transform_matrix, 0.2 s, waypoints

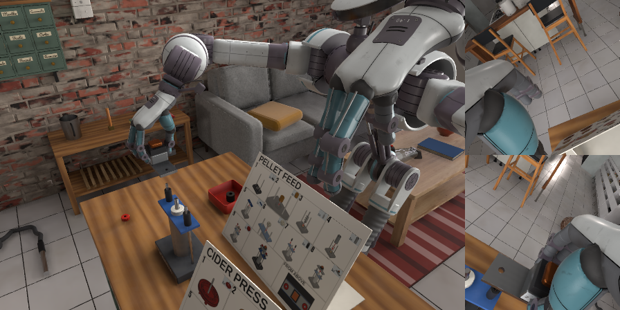R 785 -68 319, 0 0 -100, 100 5 0, 44, tips 21 25 153, 34 90 155, 9 90 154. L 679 524 577, 0 0 -100, -98 -19 0, 119, tips 21 14 152, 30 -130 154, 6 -130 154. Base. Camera 989 773 793, -40 -76 -51, -87 48 -3
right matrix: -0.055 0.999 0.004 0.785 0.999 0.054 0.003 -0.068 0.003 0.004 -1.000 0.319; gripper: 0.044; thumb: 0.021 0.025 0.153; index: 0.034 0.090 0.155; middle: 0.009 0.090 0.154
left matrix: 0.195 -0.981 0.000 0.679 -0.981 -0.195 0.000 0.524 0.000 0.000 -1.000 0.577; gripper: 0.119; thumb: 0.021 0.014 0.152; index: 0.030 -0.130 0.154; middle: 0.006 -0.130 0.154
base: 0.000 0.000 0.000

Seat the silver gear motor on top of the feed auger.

right matrix: -0.055 0.998 0.005 0.783 0.998 0.055 0.003 -0.013 0.003 0.006 -1.000 0.324; gripper: 0.030; thumb: 0.023 0.051 0.147; index: 0.033 0.076 0.152; middle: 0.009 0.077 0.150
left matrix: 0.195 -0.981 0.000 0.679 -0.981 -0.195 -0.001 0.524 0.001 0.000 -1.000 0.576
